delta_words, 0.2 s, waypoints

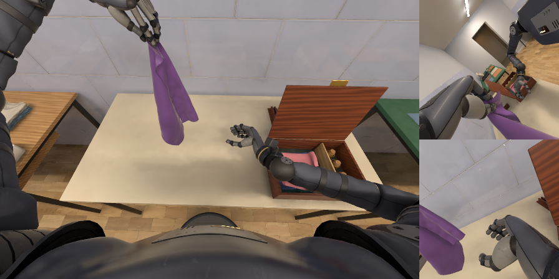R 87 486 332, -85 40 34, 38 0 93, 45, tips 15 17 124, 21 77 125, 4 77 125, -13 78 122, -28 79 110. L -149 185 425, 45 89 4, -85 42 32, 0, tips 15 -41 125, 20 -50 125, 5 -50 125, -13 -47 122, -27 -49 110. Base. Head 0 57. Camera 707, 0 84 54, 100 0 0

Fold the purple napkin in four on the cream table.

R left 11 up 2 away 8 tipaway 1 ccw 2 tipleft 4 close 1t500500501i500499500r500499500l500499500 L right 1 up 13 near 1 tipaway 0t503469485i499518492m500507496r500499500l500499500 B500500500
